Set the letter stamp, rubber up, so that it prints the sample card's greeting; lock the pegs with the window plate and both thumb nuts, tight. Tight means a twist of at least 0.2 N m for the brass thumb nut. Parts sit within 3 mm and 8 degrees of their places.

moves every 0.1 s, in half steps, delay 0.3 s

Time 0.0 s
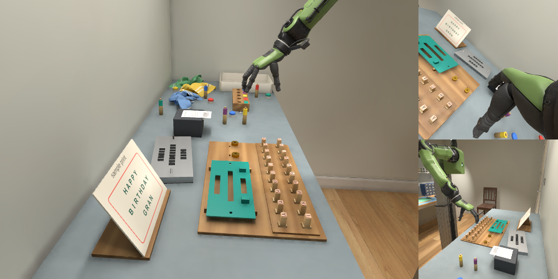C525 R547570505500600500401500484096t515488623i521606624m504606625r487607622e616466503

hold
Rm500498500
Ri498500500m500481499r500489501
Ri496500500m500456485r500458494
Ri495500500m502446462r502437467
Rm502461457r503451448
Ri498500500m502484471r502480459
Rr501497481
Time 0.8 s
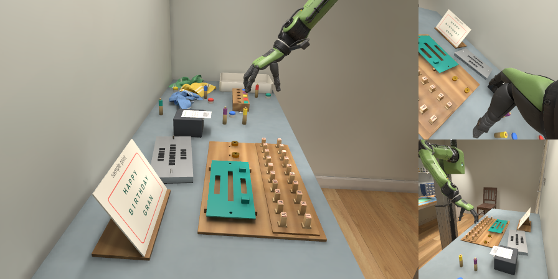C525 R547570505500600500401500484091t515488623i519605624m504582622r487588622e616466503

Rm500499494r500499494
Rt500501500i500499500m500500495r500501495
R499492502491500498500t500509501i500491501r500501496
R499480504478500496500t500514501i500488501
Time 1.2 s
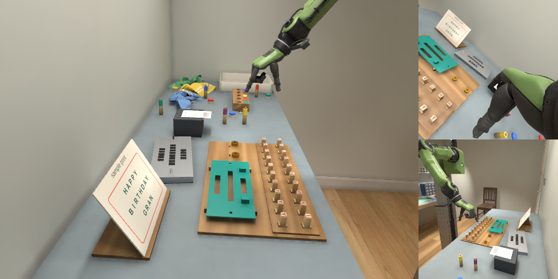C525 R547570505500600500401500484072t515488623i515605624m506543579r490540571e616466503

R499470504468500496500t500515501i500485501
R499462504466500494500t500513500i500486500
R499454504466500494500t500513500i500487500
R499446504466500494500t500513500i500488500
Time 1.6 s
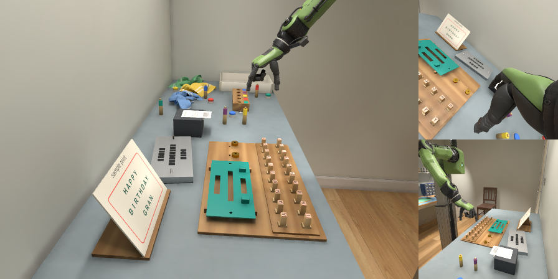C525 R547568505501600493401500484058t515497624i515596625m506544574r490540566e615465502

R500440503466500494500t500512500i500488500
R502434504466500494500t500510500i500488500
R500428503465500496500t500509500i500490500
R500424503466500494500t500508500i500495500
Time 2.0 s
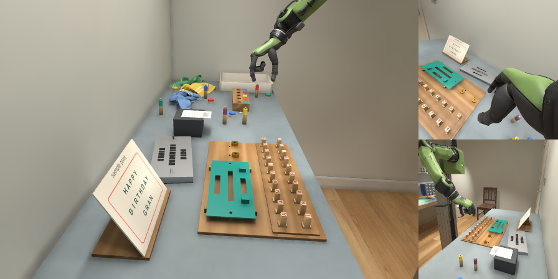C525 R547559505505595468401500484033t515514624i515579625m506544574r490540566e614464502

R500416503466500494500t500503500i500497500
R502412501466500494500t500499500
R502410501466500494500t500506498i500492498m500500499r500500499
R502408501466500494500t500501500i500499500m500500501r500501500
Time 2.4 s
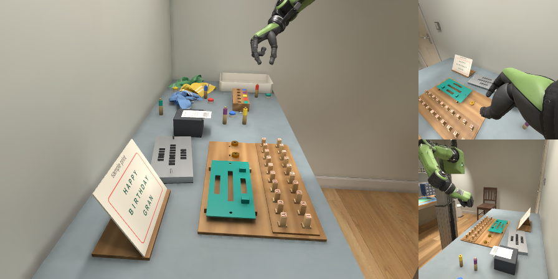C525 R547544505509584446401500484014t515526625i516566625m506543574r490540566e613463502

R494430505478502503500t500507499i500495499m500500499r500500499
R483466512494506518500t501511497i502490497m500500497r500500497
R477492517505508526500t500499501i499503501m500500501r500500501
R473500519509510527500m500500502
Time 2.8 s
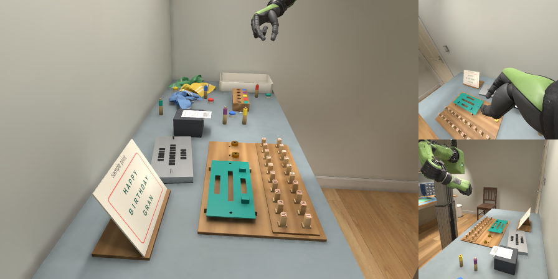C525 R547524506512568428401500484008t515529624i516562625m506543574r490540565e612462502

R471500521510510526500t499493502r500500502
R470500520510512526500
R470500520510512526500
R470500520512512524500
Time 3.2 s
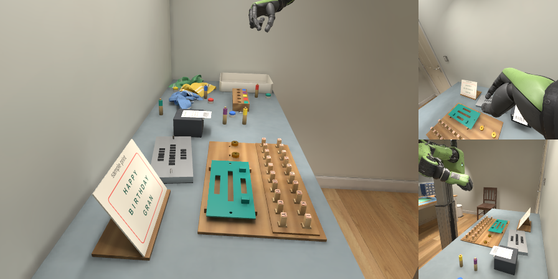C525 R542520509497569428402485489007t515531624i515562625m506543574r490540566e614465502

R470500520513512523500
R471500518513512520500
R469500517511512519500
R469500517511512519500
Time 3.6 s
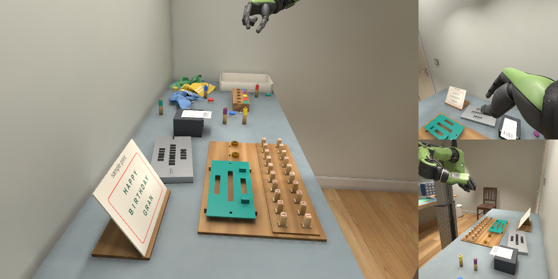C525 R535520514479573435405468495011t515529625i515564626m506543575r490540566e616469502

R471500515512512517500
R469500514513512515500
R467500513512512514500
R469500511510514513500
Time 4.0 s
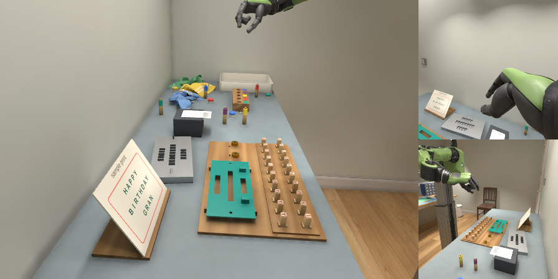C525 R528520518463574444411455500011t515529625i515565626m506543575r490540566e616473502

R469500511511514511500
R470500510511512509500
R470500507511512509500
R469500504511512506500
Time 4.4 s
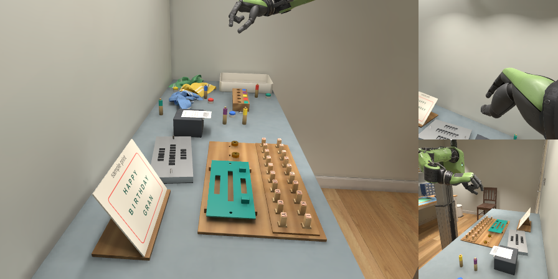C525 R521520521451574454416446503011t515529625i515564626m506543575r490540566e616476501

R468500503512514504500
R467498500512514501500
R468498498510514500500
R468498496511516499500
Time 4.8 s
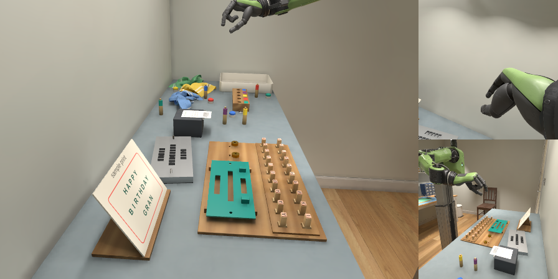C525 R515520523443574465420441506011t515529625i515564626m506543575r490540566e616478501

R468500493512518497500
R467500490514520495500
R465498486514524495500
R466498482516530495500
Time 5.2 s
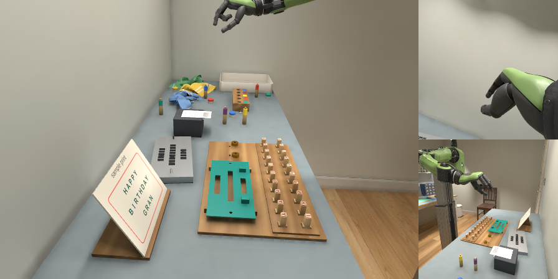C525 R508520523440576477421440510011t515529625i515564626m506543575r490540566e616477501

R469500478516530499500
R470500477515526507500
R468500476513520510500
R467500474513516510500
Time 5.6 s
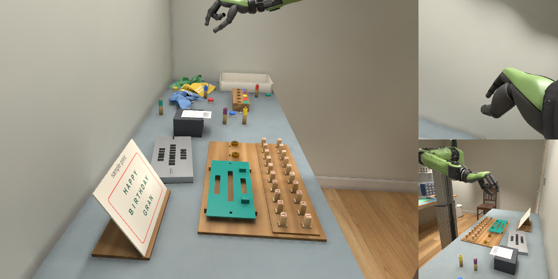C525 R501520521440580496421442518011t515529625i515565626m506543575r490540566e615475501

R466502472511514509500
R466502466509512505500
R465500463509512502500
R465498460510512497500
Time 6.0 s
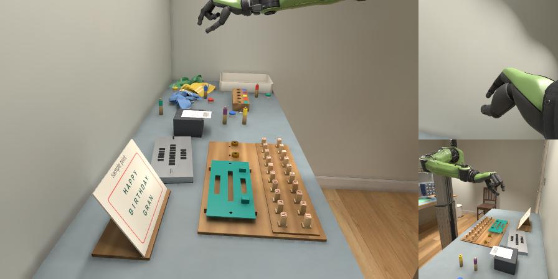C525 R494520517436576513428435524011t515529625i515565626m506543575r490540566e614487498

R465498458509510495500
R463498456508510493500
R463498453506508489500
R465498450505508486500
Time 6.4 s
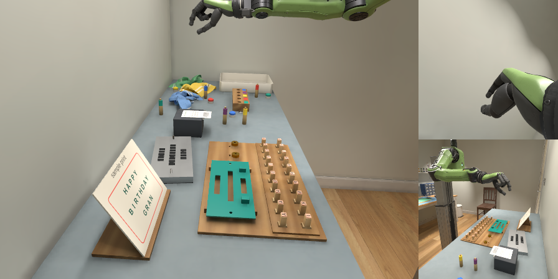C525 R487520510437574524430433526011t515529625i515565626m506543575r490540566e608500490

R465498448504506485500
R466496446503502482500
R467498444503500482500
R467498442501498483500
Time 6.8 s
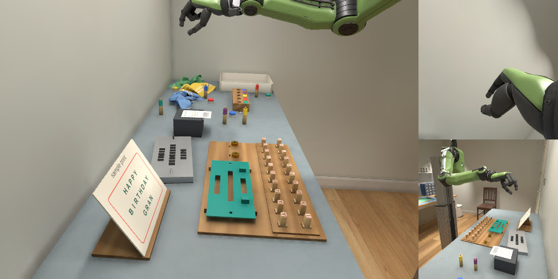C525 R480520500445577532427437527011t515529625i515565626m506543575r490540566e598509479

R468498440501494483500
R468498437501492483500
R470500437501490483500
R471498432501490483500
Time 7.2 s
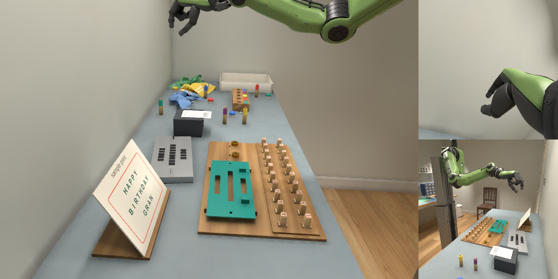C525 R473520489455583533420446526011t515529625i515565626m506543575r490540566e586512467

R473498431499488484500
R474498429501486486500
R475500428501486486500
R478498427501484486500
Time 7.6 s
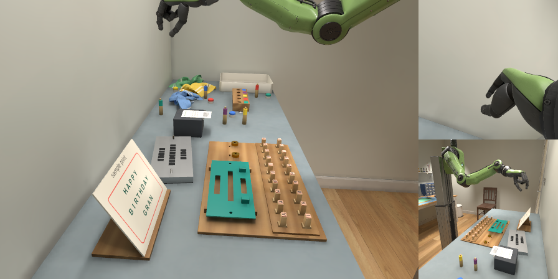C525 R467520475464588531412457521011t515529625i515565626m506543575r490540566e576511456

R478498427501484486500
R481500427501482488500
R483500424501482488500
R486500423503482487500
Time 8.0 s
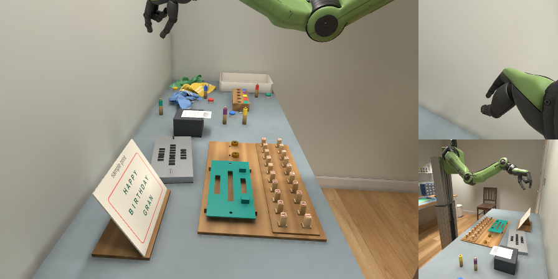C525 R462520460471591528406466511011t515529625i515565626m506543575r490540566e568508445

R486498423504480488500
R489498423503480490500
R494498422505480491500
R496500424506478489500
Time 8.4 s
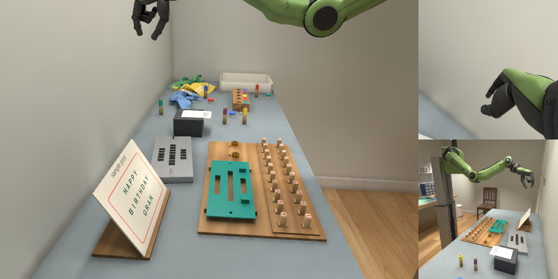C525 R458520445476593526403475498011t515529625i515565626m506543575r490540566e562505435

R499500423506478489500
R500498424505478491500
R501500443505482494500
R500500470
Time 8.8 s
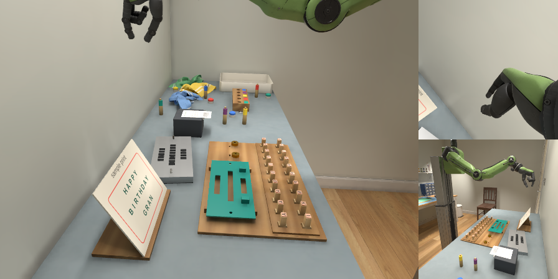C525 R457520429479594526403483482011t515529625i515565626m506543575r490540566e559502426

R500500493
hold
hold
B496500497
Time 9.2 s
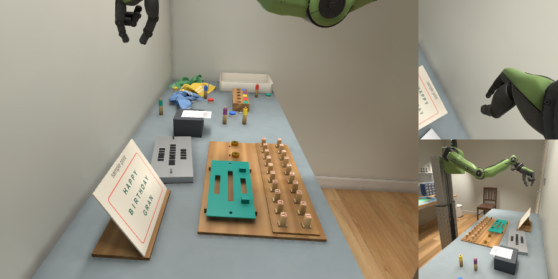C525 R457520417480594527405489470011t515529625i515565626m506543575r490540566e557500420

B487500489
B474500479
R509494505 B462501468
B451502459
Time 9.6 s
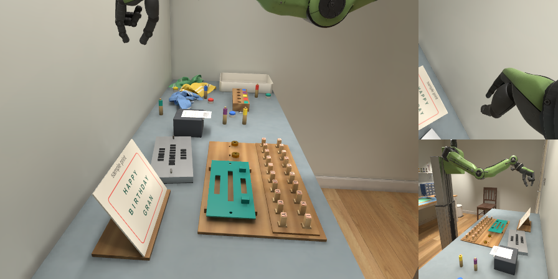C525 R457520418480594527405489470011t515529625i515565626m506543575r490540566e558500420

R512492504 B443503452
R506496499 B437503449
B435503448
B435503448
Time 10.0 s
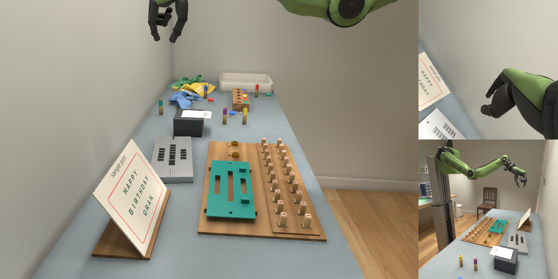C525 R476520437483594528403489479011t515529625i515565626m506543575r490540566e576500431

B437503449
B443503453
B452502461
B462501470
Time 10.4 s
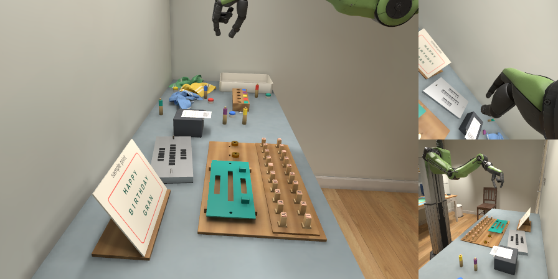C525 R514520466487594531401489494011t515529625i515565626m506543575r490540566e612500444

B474501480
R491506498 B487501489
R491506498
R492504501
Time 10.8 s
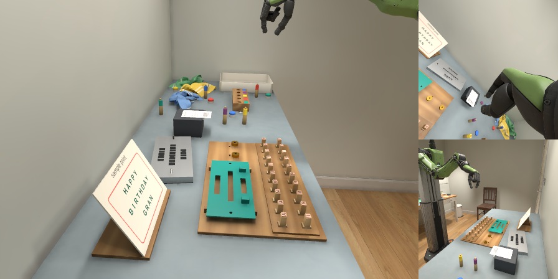C525 R548519485490594532401488506011t515529625i515565626m506543575r490540566e641500451

hold
hold
hold
R503498500 B500500500
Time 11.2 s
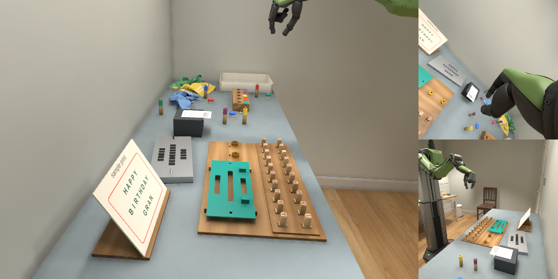C525 R551520487491594532401488507011t515529625i515565626m506543575r490540566e645500452

R498506499
R496516499e500514500
R498524499e500526500
R501530498e500534500
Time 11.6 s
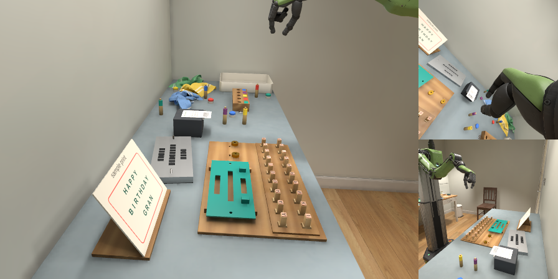C525 R552520487491594532401488507011t515529625i515565626m506543575r490540566e645500452

R502534501e500538500
R500546500e500544500
R500554500e503548500
R498554499e503546500
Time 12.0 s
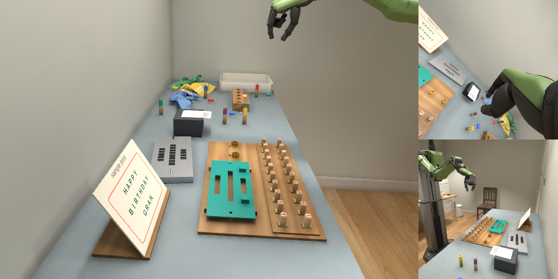C525 R551524487491594532401489507011t515529625i515565626m506543575r490540566e645504452

R500546500e501544498
R500540500e500542500
R501540498e500542500
R500538500e500540500
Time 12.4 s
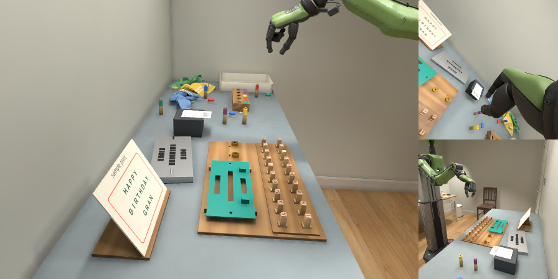C525 R551535487492594532401489507011t515529625i515565626m506543575r490540566e646514452

R500540500e500542500
R500544500e500544500
R500544500e500544500
R500542500e500542500
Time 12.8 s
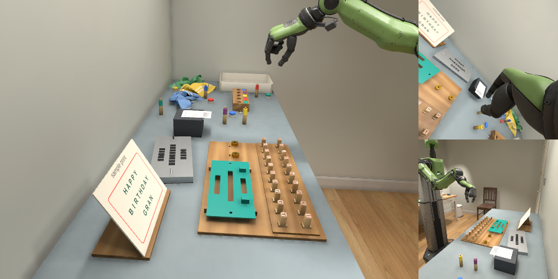C525 R551544487491594532401489507011t515529625i515565626m506543575r490540566e646523452

R500540500e500542500
R500544500e500544500
R500542500e500544500
R500544500e500544500
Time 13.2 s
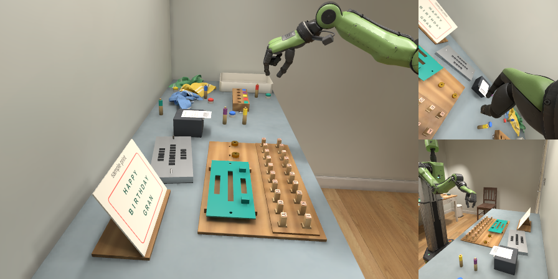C525 R551553487492594532401489507011t515529625i515565626m506543575r490540566e646532452

R500540500e500542500
R501544498e500544500
R501542498e500544500
R500544500e500544500
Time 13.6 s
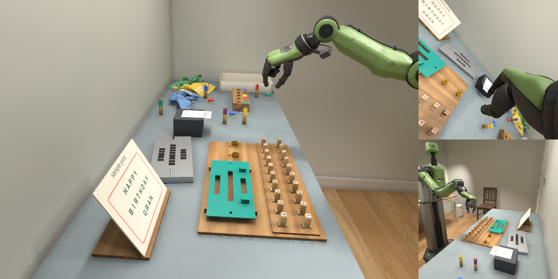C525 R551562487491594532401489507011t515529625i515565626m506543575r490540566e646541452

R498542499e500542500
R498542499e500542500
R500542500e500542500
R500542500e500542500
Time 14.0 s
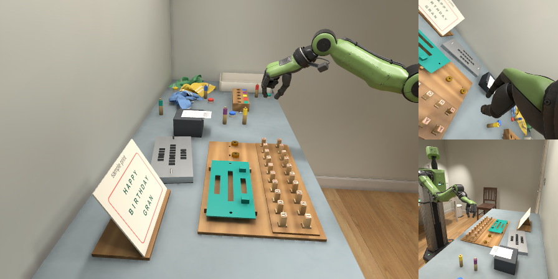C525 R551571487492594532401489507011t515529625i515565626m506543575r490540566e646550452

R500542500e500542500
R500542500e500542500
R500540500e500542500
R501538498e500542500
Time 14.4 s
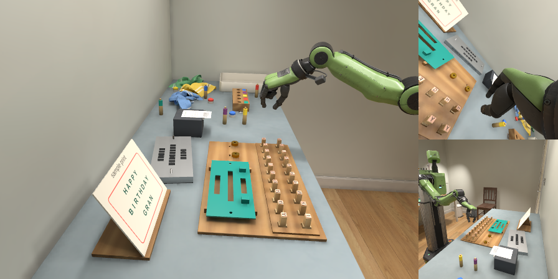C525 R551580487491594532401489507011t515529625i515565626m506543575r490540566e646559452

R500532500e497538500
R500524500e497530500
R500514500e499520502
hold
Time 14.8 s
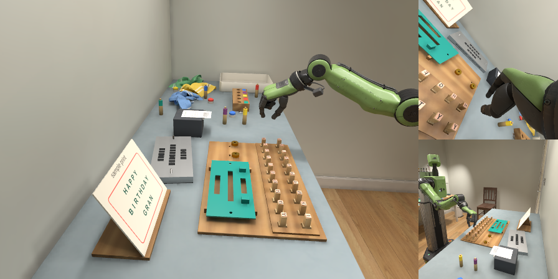C525 R551589487492594532401489507011t515529625i515565626m506543575r490540566e646568452

R501502498
hold
hold
hold
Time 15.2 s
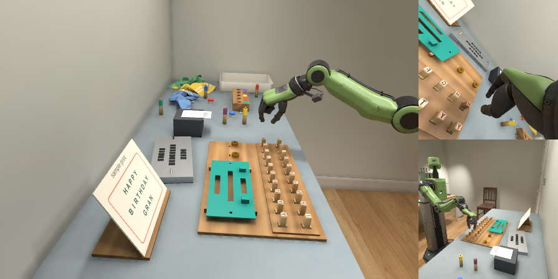C525 R551592487491594532401488507011t515529625i515565626m506543575r490540566e645573452

R500502500
hold
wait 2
R494526498t500499500i500502500
R488550496497500500500
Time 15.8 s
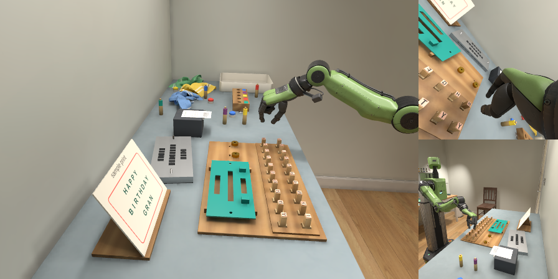C525 R551593487491594532401489507011t515529625i515565626m506543575r490540566e645573452

R488562496
R491554498t500499500
R497546498
R498538499
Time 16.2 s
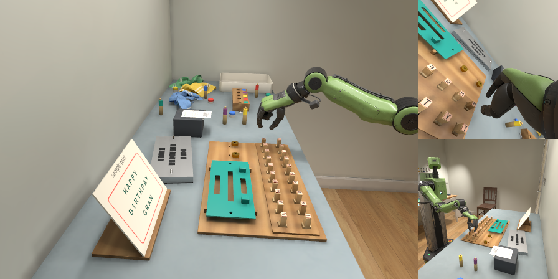C525 R550599486492595531401489508012t515528625i515566626m506543575r490540566e645573451

R500532500
R501524498500500500500
R501512498
hold
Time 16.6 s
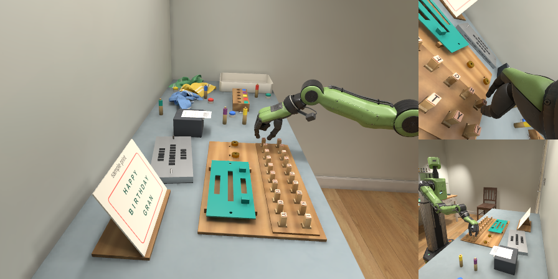C525 R549609486491595531401489507013t515527625i515566626m506543575r490540566e646575451

R500500500
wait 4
Rt500506500i500494500
hold
Rt500506500i500493500
Rt500505500i501493500
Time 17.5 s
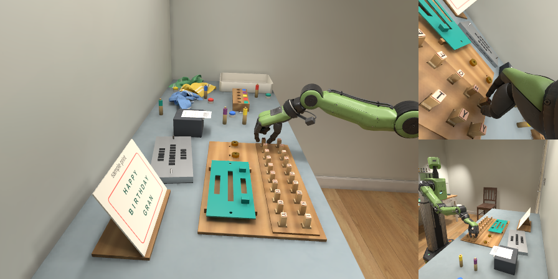C525 R549611486491595531401489507013t515527625i515566626m506543575r490540566e647576450

Rt500505500i501493500
Rt501503499i501495498
Rt501509497i502491496m500500498r500500498
Rt502515494i503486494m500500497r500500497
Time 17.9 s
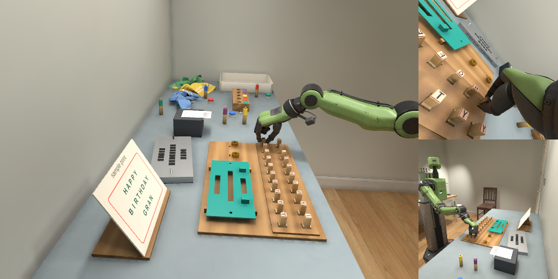C525 R549611486491595531401488507003t515533625i516559626m506543574r490540566e647576450

R498492499t501516494m500500497r500500497
R498474499m500500497r500500497
R498454499502500501500t502514495m500500497r500500497
R500442500503498502500i501486495m500500497r500500497
